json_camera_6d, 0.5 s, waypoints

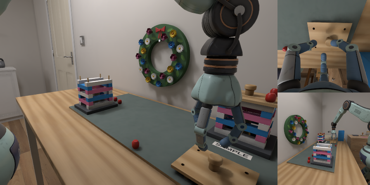R 159 105 345, -1 97 26, 25 25 -93, 44, tips 0 -30 147, 26 15 147, -26 15 146. Base. Camera 283, 1 -97 -25
{"arm": {"position": [0.159, 0.105, 0.345], "rotation": [0.968, -0.059, 0.243, 0.250, 0.253, -0.935], "gripper": 0.044, "thumb": [0.000, -0.030, 0.147], "index": [0.026, 0.015, 0.147], "middle": [-0.026, 0.015, 0.146]}, "base": [0.000, 0.000, 0.000]}

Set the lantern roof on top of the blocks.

{"arm": {"position": [0.173, 0.113, 0.332], "rotation": [0.971, -0.059, 0.234, 0.241, 0.251, -0.937], "gripper": 0.044, "thumb": [0.000, -0.030, 0.147], "index": [0.027, 0.015, 0.146], "middle": [-0.026, 0.015, 0.146]}, "base": [0.000, 0.000, 0.000]}
